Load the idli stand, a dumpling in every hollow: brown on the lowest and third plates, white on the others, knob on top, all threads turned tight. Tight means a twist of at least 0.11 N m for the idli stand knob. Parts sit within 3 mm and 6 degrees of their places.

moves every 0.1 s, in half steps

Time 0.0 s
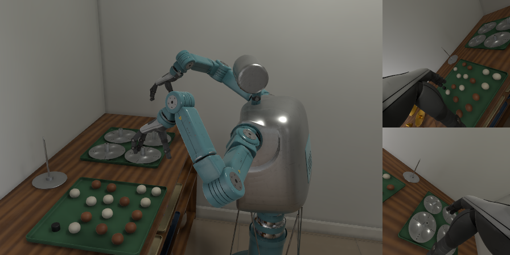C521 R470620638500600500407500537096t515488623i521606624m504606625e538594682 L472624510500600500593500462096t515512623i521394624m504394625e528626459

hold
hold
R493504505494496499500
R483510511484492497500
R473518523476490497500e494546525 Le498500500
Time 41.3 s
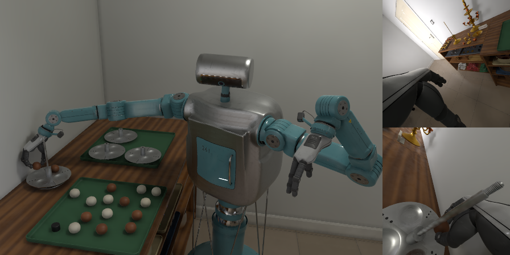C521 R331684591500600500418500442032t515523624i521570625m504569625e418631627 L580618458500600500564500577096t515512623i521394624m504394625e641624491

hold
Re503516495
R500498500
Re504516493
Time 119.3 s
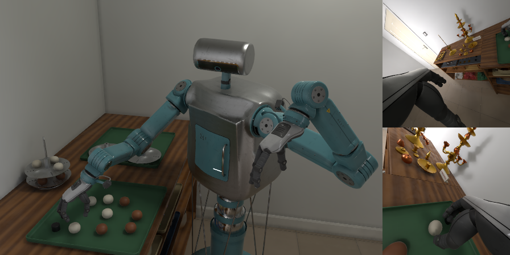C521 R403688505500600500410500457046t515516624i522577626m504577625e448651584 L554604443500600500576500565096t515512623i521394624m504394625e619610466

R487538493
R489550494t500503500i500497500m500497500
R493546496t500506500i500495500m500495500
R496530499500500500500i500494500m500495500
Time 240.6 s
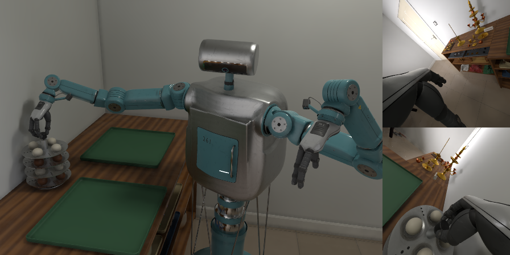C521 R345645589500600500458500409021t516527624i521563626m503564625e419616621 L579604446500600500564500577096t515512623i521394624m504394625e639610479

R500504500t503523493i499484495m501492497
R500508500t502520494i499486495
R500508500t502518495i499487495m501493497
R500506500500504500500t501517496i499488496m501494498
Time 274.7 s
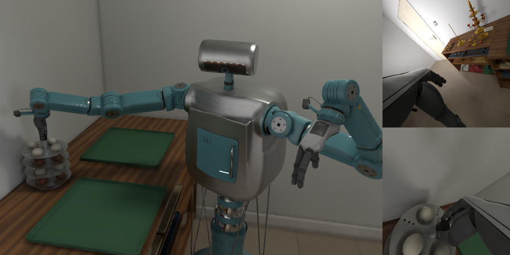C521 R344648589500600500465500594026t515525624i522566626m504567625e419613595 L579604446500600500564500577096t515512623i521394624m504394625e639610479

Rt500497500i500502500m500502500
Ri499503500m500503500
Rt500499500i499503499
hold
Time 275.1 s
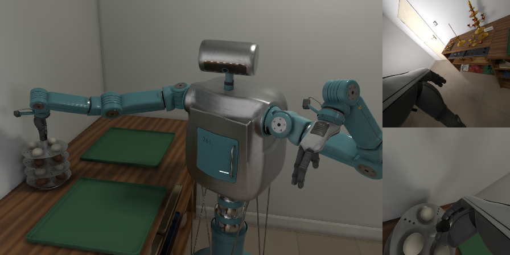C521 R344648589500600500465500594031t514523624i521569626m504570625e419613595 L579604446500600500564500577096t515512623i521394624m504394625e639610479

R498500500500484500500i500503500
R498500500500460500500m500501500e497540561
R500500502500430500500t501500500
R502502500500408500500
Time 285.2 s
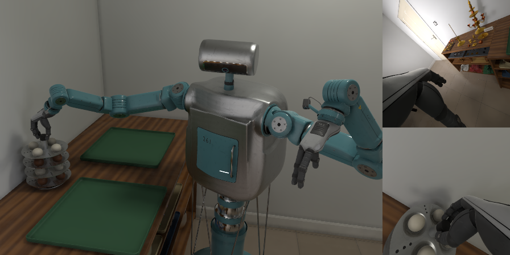C521 R345648589500600501404500527031t516524624i522569625m504571625e422624626 L579604446500600500564500577096t515512623i521394624m504394625e639610479

R502498500498392500500
R500498500498392500500t500499500
R498498502498392500500i500501500
R498498502496394499500m501500500
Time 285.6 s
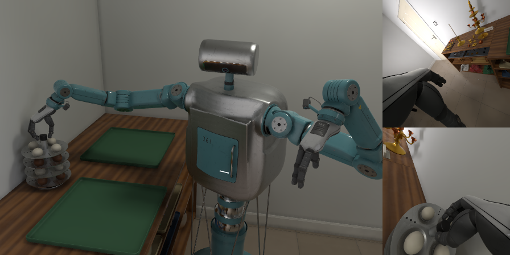C521 R345648589501600501413501451032t516523624i522570625m504571625e424622636 L579604446500600500564500577096t515512623i521394624m504394625e639610479

R498500502498400500500
R500500500500412502500
R500500500500428502500t500501500i499499500m500497500
R502500500500458502500t500504500i499497500m500495500
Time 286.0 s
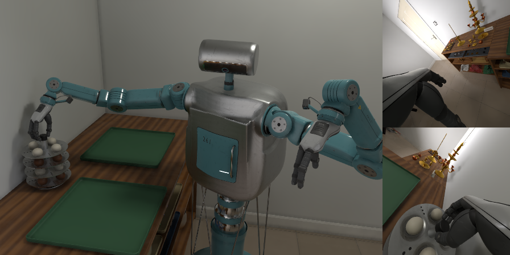C521 R345648589500600499458500409032t515523624i521571625m504570625e420616623 L579604446500600500564500577096t515512623i521394624m504394625e639610479

R502500498
Rt500499500i500497500m500495500
R498500500502506500500i500497500m500495500
R498502500502524498500m500495500
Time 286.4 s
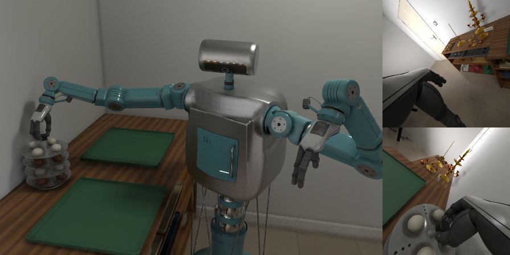C521 R345648589500600499464499407027t515524624i521567625m504565625e419615622 L579604446500600500564500577096t515512623i521394624m504394625e639610479

R500502502500548498500i500497501m500495500
R500502502500572500500i500497501m500501500
R500502502500590500500i500496500
R500504500500598500500t500501500i500499499m500497499
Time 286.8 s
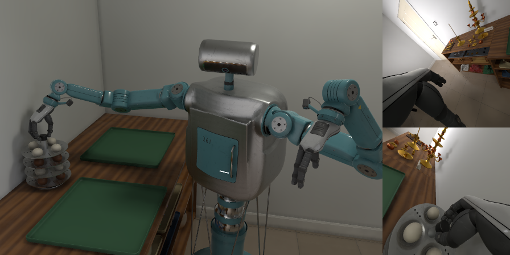C521 R345648589500600501431501427027t515522624i521565626m504564626e423621633 L579604446500600500564500577096t515512623i521394624m504394625e639610479

R500504500500600502500t500505500i500497499m500495499
R500504500500600502500t501509499i500495498m500493498
R500504502500600500500t501510498i500494498
R500504502500602500500
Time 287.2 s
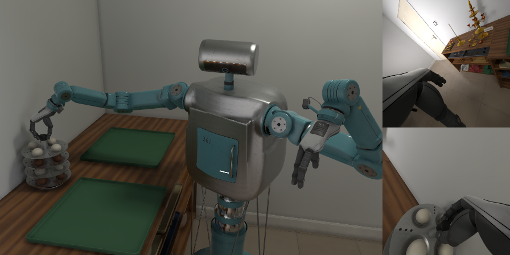C521 R345649589500600500400500498023t516526624i521563625m504564626e424623632 L579604446500600500564500577096t515512623i521394624m504394625e639610479

R500504500500600500500m500493498
R500502500500586498500t500507499
R502502500500572498500
R502502500502572498500
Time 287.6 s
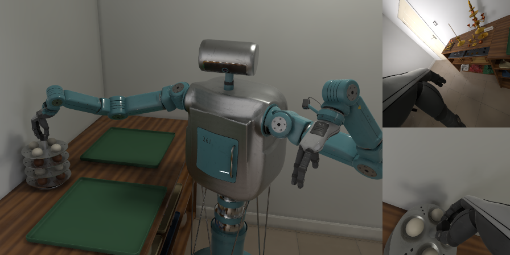C521 R344649589500600499418500557023t515526624i521563625m504564626e421624617 L579604446500600500564500577096t515512623i521394624m504394625e639610479

R502502498502580498500
R502502498500578498500
R502502498500566500500t501506498i500496499m500494498
R503500497502542500500t501503500i500498500m500497499
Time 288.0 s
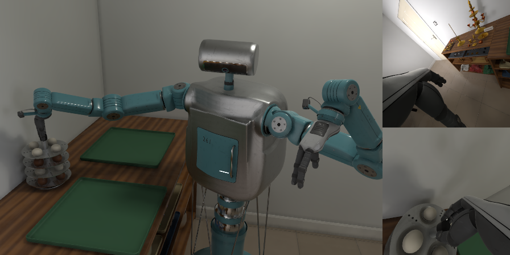C521 R344649589500600499453501588023t514526624i521563624m504564626e419616598 L579604446500600500564500577096t515512623i521394624m504394625e639610479

R503498497502518498500t501500500i500501500m500500499
R503496497t501499500i500501500m500501500
Rt501498500i500502500m500501500
Rt501497500i500502500m500501500
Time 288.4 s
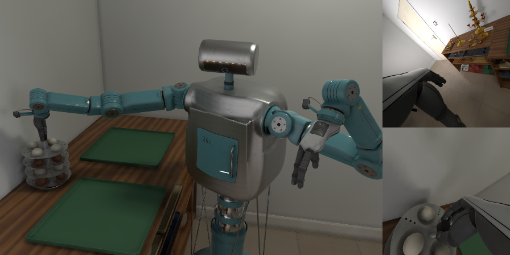C521 R344648589500600500465500594026t514525624i522565625m504567627e420613594 L579604446500600500564500577096t515512623i521394624m504394625e639610479

Rt501496500i499503499m500502499
Rt500498500
Ri499502500m500502499
R500500500500494500500m500501500
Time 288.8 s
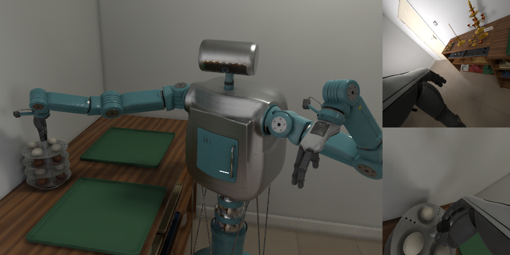C521 R344648589500600500465500594031t515522624i521568624m504569626e420612594 L579604446500600500564500577096t515512623i521394624m504394625e639610479

R500500500500476500500
R500502502500456500500t500501500m500501500e498546573
R502502502500436500500m500501500
R502500500500428500500i500501500m500502499
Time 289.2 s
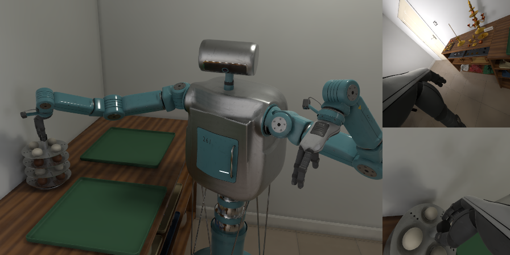C521 R344648589500600500445500583032t515522624i521569625m504570626e419620607 L579604446500600500564500577096t515512623i521394624m504394625e639610479

R502498498498436500500
R502498500498454500500t500504501i500497501m501494500
R500500500t500504500m501495500
Rt500505500i500496500m500495500
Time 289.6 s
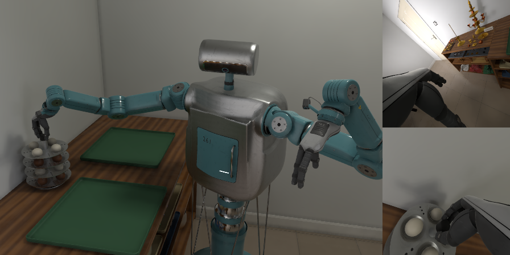C521 R345648589500600500416500555027t515525625i521567626m504567625e421624618 L579604446500600500564500577096t515512623i521394624m504394625e639610479

Rt500506500i500494500m500495500
R500500500500504500500t501500500i500494500m500499500
R500500500500510500500t501503499i500497499m500499499
R500502500500528500500t501508498i500495498m500498499
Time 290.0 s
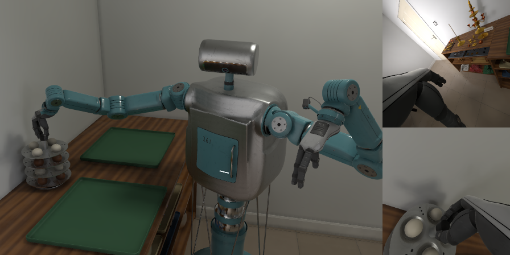C521 R344648589500600500418500557025t515526625i521565626m504566626e420624617 L579604446500600500564500577096t515512623i521394624m504394625e639610479

R500502500500556500500t501514496i500493497m500496498
R500502500500574500500t501509498i500495498m500497499
R498504500500572500500t503510498
R500502500500560500500t503506499i499496499
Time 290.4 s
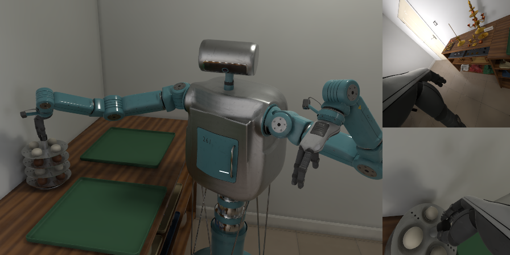C521 R344649589500600499451501587023t512528624i522564625m504567625e419618601 L579604446500600500564500577096t515512623i521394624m504394625e639610479

R502500500502534498500t502502500i500499500m500499500
R504498501502512498500t500499500i500501500m500499500
Rt500498500i500502500m500501500
Rt500497500i500503500
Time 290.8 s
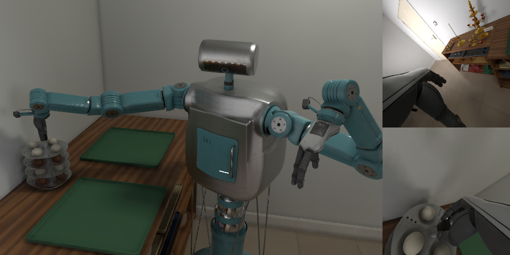C521 R344648589500600500465500594025t513527624i522566625m504568626e419613594 L579604446500600500564500577096t515512623i521394624m504394625e639610479

Rt500497500i500503500m500502499
Rt500497500i500503500m500503500
Rt500501500i499500500m500500499
R500492502t501495500i499506500m500505500
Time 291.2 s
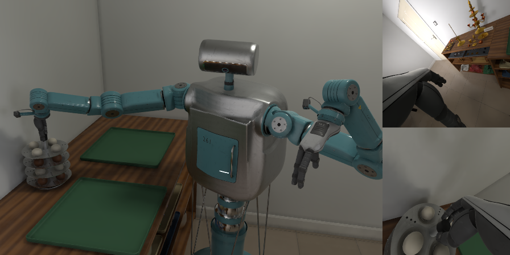C521 R344648589500600500465500594030t513524624i522569625m504570625e420613595 L579604446500600500564500577096t515512623i521394624m504394625e639610479

R500480502t501493500i499508500m500507500
R499460496500494500500t502492500
R501442488500486500500
R500450482500476500500
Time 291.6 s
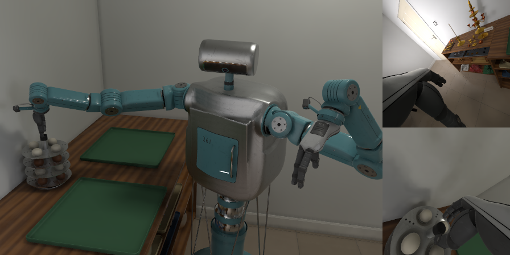C521 R344641588500600500460500592044t514517624i521576625m504577625e419610595 L579604446500600500564500577096t515512623i521394624m504394625e639610479

R501474478500468500500i500501500
R500494473500464500500
R500500471500464500500
R502500474500464500500
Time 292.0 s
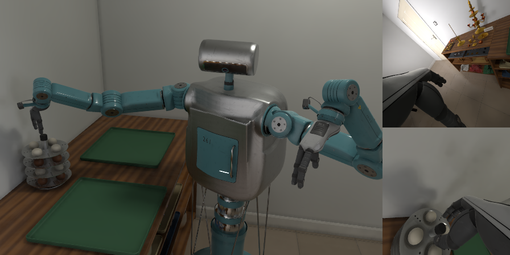C521 R344637583500600500439500579046t515516624i521577625m504577625e419613598 L579604446500600500564500577096t515512623i521394624m504394625e639610479

R502500474500464500500
R500500473498464500500
R500502473498464500500e499510522
R501522476500468500500
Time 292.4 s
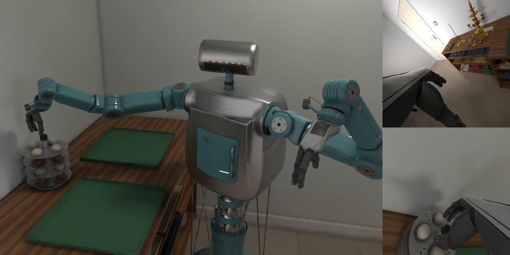C521 R345637577500600500421500561046t515516624i521577625m504577625e419617603 L579604446500600500564500577096t515512623i521394624m504394625e639610479

R500548480500474500500
R499558485500482500500
R499546494
R500528500
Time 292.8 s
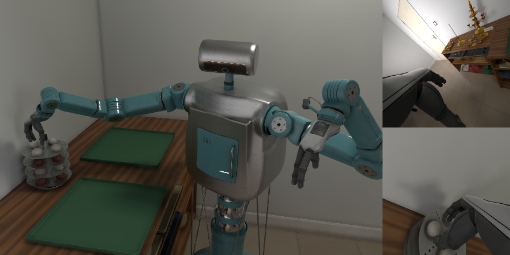C521 R345647574500600501413500549046t515516624i521577625m504577625e420623606 L579604446500600500564500577096t515512623i521394624m504394625e639610479

hold
R500502500
hold
hold
R495508503
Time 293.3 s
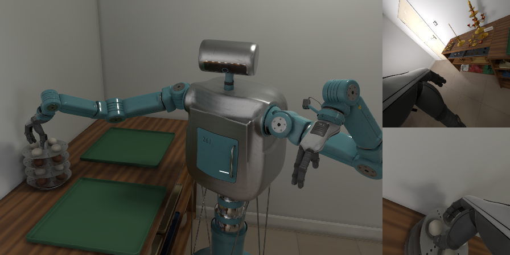C521 R345649574500600500413500549046t515516624i521577625m504577625e420624606 L579604446500600500564500577096t515512623i521394624m504394625e639610479

R490520506
R489538506
R489550506t500503500i500498500m500497500
R493546505t500505500i500495500m500495500
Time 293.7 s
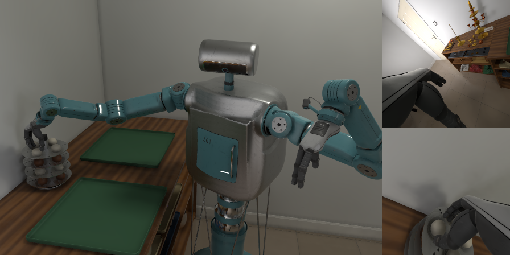C521 R342656575500600500413500549045t515517624i521577625m504577625e420626606 L579604446500600500564500577096t515512623i521394624m504394625e639610479

R498530502m500495500
R500516500t500504500i500495500m500495500
Rt500504500i500495500m500495500
Rt501500500i500499500m500499500
